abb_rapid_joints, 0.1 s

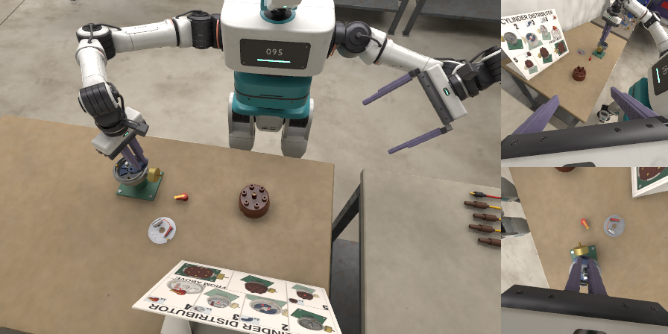R joints 110 59 -95 89 -80 102 -35, 478 -360 172, 0 0 -100, 92 -40 0, 14. L joints 51 73 -8 104 -53 99 -9, 384 284 310, 18 -74 -64, -80 -49 34, 128. Torso joints 381. Camera 883 10 903, -50 -6 -86, -11 99 0
T_ROB_R: MoveAbsJ [109.5,58.8,-94.5,89.4,-79.7,102.2,-35.0], vmax, fine, tool0;
T_ROB_R: g_MoveTo 13.6;
T_ROB_L: MoveAbsJ [51.1,72.9,-7.6,103.6,-52.6,98.5,-8.6], vmax, fine, tool0;
T_ROB_L: g_MoveTo 128.0;
Set_torso [381.0];

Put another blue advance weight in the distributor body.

T_ROB_R: MoveAbsJ [109.1,62.1,-94.2,88.4,-81.0,102.9,-42.8], vmax, fine, tool0;
T_ROB_R: g_MoveTo 9.8;
